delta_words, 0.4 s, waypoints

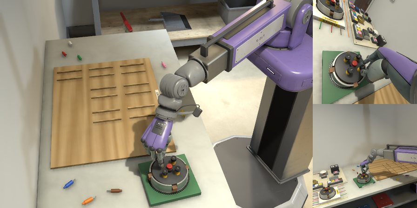R 14 901 753, 0 100 0, -47 0 -88, 0, tips 14 41 121, 25 63 123, 5 43 117, -8 28 64, -17 31 56. Base. Camera 1847, 0 67 74, 100 0 0

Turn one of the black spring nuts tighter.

R right 1 near 2 cw 15t509538474i494471488m499491493r500500499l500500501 B500500500
